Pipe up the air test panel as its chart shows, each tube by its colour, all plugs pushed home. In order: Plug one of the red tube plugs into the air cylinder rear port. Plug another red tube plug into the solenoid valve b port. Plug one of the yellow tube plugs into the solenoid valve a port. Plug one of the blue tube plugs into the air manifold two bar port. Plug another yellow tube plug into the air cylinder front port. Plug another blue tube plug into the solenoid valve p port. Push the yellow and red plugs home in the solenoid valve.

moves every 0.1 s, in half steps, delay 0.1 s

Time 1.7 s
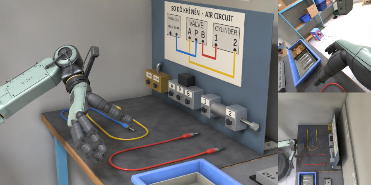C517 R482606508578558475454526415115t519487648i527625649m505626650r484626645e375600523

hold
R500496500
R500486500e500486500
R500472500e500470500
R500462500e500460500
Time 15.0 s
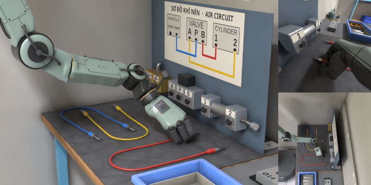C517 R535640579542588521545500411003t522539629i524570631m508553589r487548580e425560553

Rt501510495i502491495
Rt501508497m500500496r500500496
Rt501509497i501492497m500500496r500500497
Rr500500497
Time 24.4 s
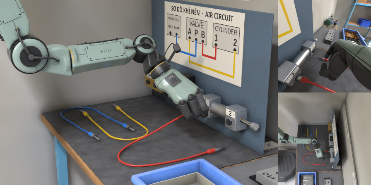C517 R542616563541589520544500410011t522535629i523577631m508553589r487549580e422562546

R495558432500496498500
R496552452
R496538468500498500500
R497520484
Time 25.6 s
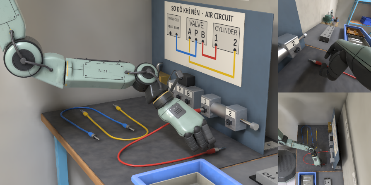C517 R545633547542588521545500411011t522535629i523577631m508553589r487549580e421563541

R525524511
R514522507
R508520504
R504518502
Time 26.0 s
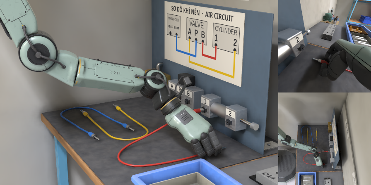C517 R550639549543588520543500410011t522535629i523577631m508553589r487549580e430560544

hold
hold
R500500500
Rt500501500i500498500
Rt500505500i501495500
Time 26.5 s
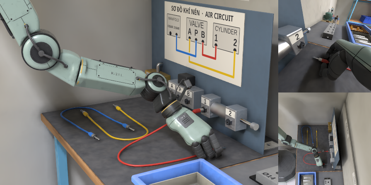C517 R550640549543588520543500410011t522535628i523577631m508553589r487549580e432559544

Ri501495500
Ri501495500
Ri500495500
Rt500501500i500495500
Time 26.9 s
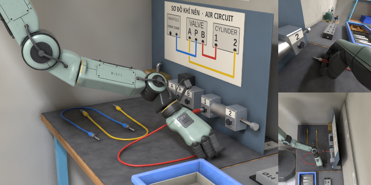C517 R550640549543588520543500410004t522540629i524572631m508553589r487549580e432559544

Rt500499500i500500499
Rt500502499i500497498m500500499r500500499
Rt501506496i501494496m500500496r500500496
Rt501509495i502491495
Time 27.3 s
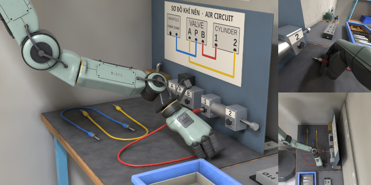C517 R550640549543588520543500410002t522540629i524569630m508553589r487549579e432559544

Ri501492496m500500496r500500496
Rt501509497i501491497m500500496r500500497
Rm500500496r500500497
Rt501510496i502491496m500500496r500501497
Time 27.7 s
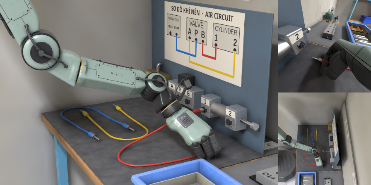C517 R550641549543588520543500410000t522541627i525567630m508553584r487549574e432559544

Rm500500496r500501497
R498496502
R491480512m500500497r500501497
R483464525498502502500
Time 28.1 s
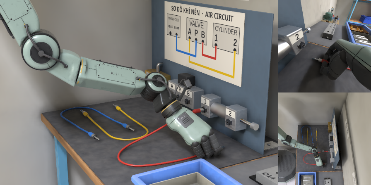C517 R550640549543588520543500410000t522541628i525567630m508553579r487550571e432559544

R474450541m500501498r500501498
R463446552500500502500
R457446564500500504500
R450450574
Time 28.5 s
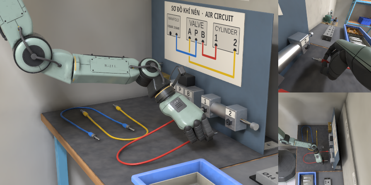C517 R544630557542589519542500409000t522541628i525567630m508554576r486551568e425561546

R446454579498500504500
R444460583498502504500
R442470585500502504500
R440482587500500504500
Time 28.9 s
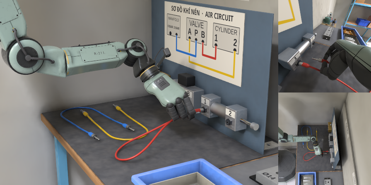C517 R533619574540590518541499409000t522541628i525567630m508554576r486551568e418563549

R440492587500500504500
R444500587500500506500
R466512578
R493522564498500504500
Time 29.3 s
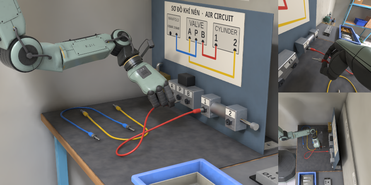C517 R519617593538591517541500409000t522541628i525567630m508554576r486551568e416562554

R516524543
R529522523500500504500
R520512509
R506502502
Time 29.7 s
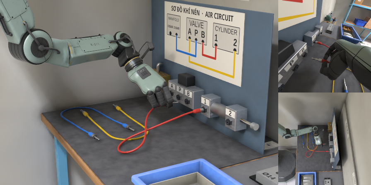C517 R521622603536592515540499409000t522541628i525567630m508554576r486551568e422559562

hold
hold
R508500504502506496500
R516500509504512492500
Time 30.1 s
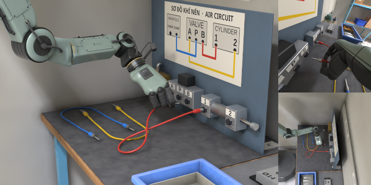C517 R522622604536592516541500409000t522541628i525567630m508554576r486551568e423558563

R520498509504512492500
R518498509502510496500t503510496r500501499
R514498507
R514498507
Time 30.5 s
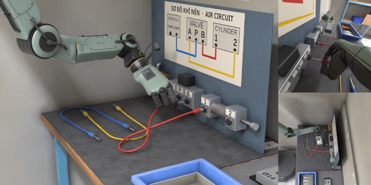C517 R526622606541590515533501406000t522541628i525567630m508554576r486551568e427556567

R514500505
R514498505
R508500502
hold
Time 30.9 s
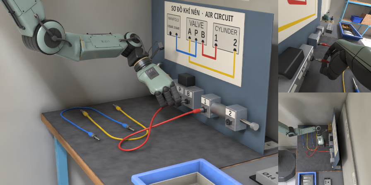C517 R529622607541590515532500405000t522541628i525567630m508554576r486552567e430554569

R502498502500500498500
hold
hold
R508496504500492500500t503513493i501489494r500500501
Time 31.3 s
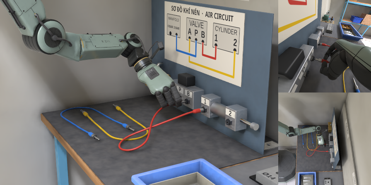C517 R529622607542590514532500405000t522541628i525567630m508554576r486552567e430554569

R514494509500486500500t504521489i503482489m500500501r500499501
R513494511t505525486i505478486
R515496513502496500500t505525485i505477485m500500499
R517494515t505525485m500500499r500501500
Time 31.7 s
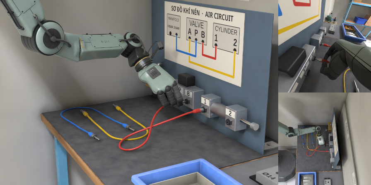C517 R530622608541590517538500407000t522542628i524568631m508554577r486551568e430554568

R515492517r500501499
R515492519i506476484
R517492523
R519490521t505524485i506475482
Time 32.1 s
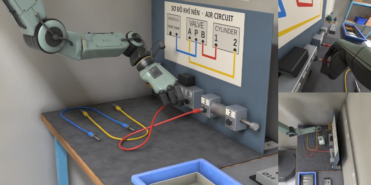C517 R531622609540590517538500408000t521543628i524568631m508554576r486552567e431553570

R521488519
R521490517
R521494517
R521496517
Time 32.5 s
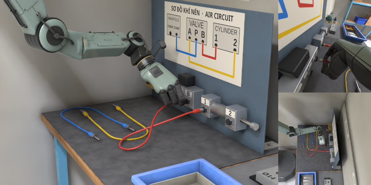C517 R532621609540590517538500407000t519544628i524569632m508554576r486552567e432553570

R521496521
R525494525
R527492525
R525488523
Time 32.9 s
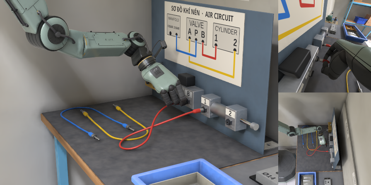C517 R533622610540590517538500407000t519544628i524569632m508554576r486552567e433552571

R521488519
R521490519
R519492519
R515494513
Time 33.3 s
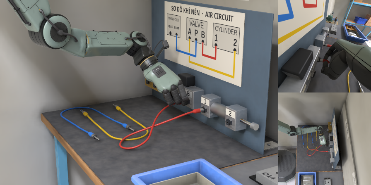C517 R534622610540590517538500407000t519544628i524569632m508554576r486552567e435551572

R512496509
R508498504
R506498502
hold
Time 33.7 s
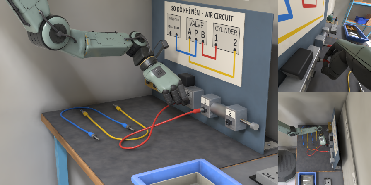C517 R534622610541590518538501408000t519544628i524568632m508554576r486552567e434552571

R506498504
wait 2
Rt503513493i503486492
Rt500501500i500499500
Rt500499500i499500500
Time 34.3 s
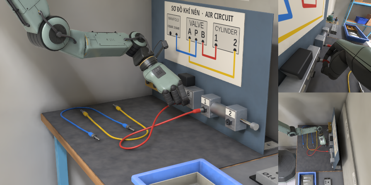C517 R534622610541590518539501408000t519543628i525568632m508554576r486552567e433552571

R506498504i499501500
Rt501499500i500501500
Rt500498500i500501500
Rt500494500i499505500m500500501r500500501
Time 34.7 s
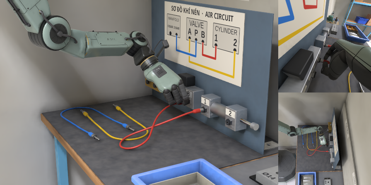C517 R535621610541590518539501408001t519542628i524570632m508554576r486552567e434551571

Rt501492500i499509498m500499506r500498505
Rt502495500m500500507r500499506
Rt503499500i500503499m500500507r500499506
Ri500499500m500500507r500499506
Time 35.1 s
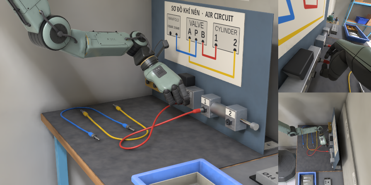C517 R535621610540590518539501408012t520535628i523578630m508553581r486550572e434551571

Rm500499506r500498505
R494488498r500498504
R484470493
R474466499500492500500
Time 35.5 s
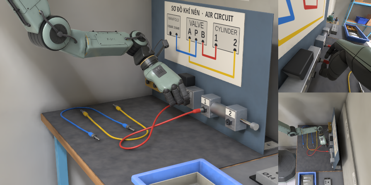C517 R534620610540590518539501408010t522536628i523577630m508552589r487548578e433552571

R463474510500478500500r500500501
R457486518500468498500m500500501
R457496524500464498500
R459500526500462500500
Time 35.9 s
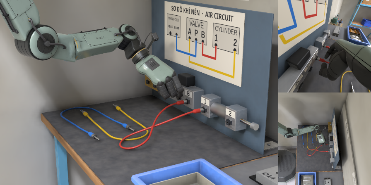C517 R527615612538590523552500414010t522536628i523577630m508552589r487548580e424558564

R461500528500462500500
R461502528502464498500
R461502528502464498500
R461500526502462500500
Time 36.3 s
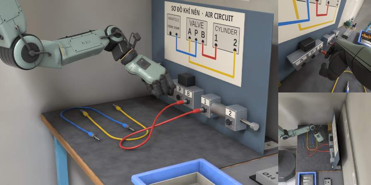C517 R517615619530589533574500433010t522536628i523577630m508552590r487548580e414562556

R461500526502462500500
R461500526502462500500
R461500528502462500500
R463502528502464500500
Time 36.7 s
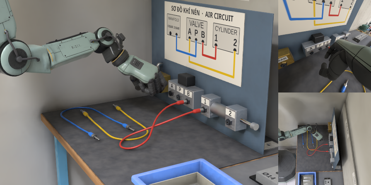C517 R508615625519589541590500457010t522536628i523577630m508552590r487548580e408565549

R463504528502464500500
R463506526502462500500
R465512524502462500500
R469516522502462500500
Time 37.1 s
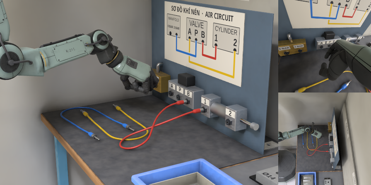C517 R499615632507589545599500484010t522536628i523577630m508552590r487548580e404566545

R469522520502464500500
R471528521502464500500
R473534519500462502500
R475536519500462502500
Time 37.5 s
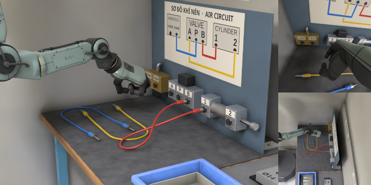C517 R491620637495589546599500512010t522536628i523577630m508552590r487548580e402566543

R475536517502464500500
R479532513502470500500
R486524509502478502500
R492514508500486502500
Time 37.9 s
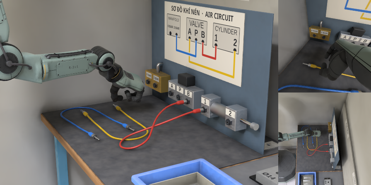C517 R485628640482589543592500538010t522536628i523577630m508552590r487548580e404566544

R496506504500494500500
hold
R500502498
hold
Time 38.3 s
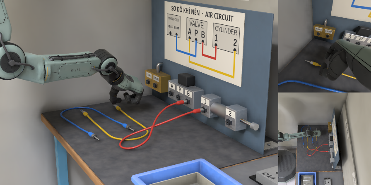C517 R484630641479588542590500544010t522536628i523577630m508552590r487548580e406566545

R496506506
R487514519
R483522529
R480528531
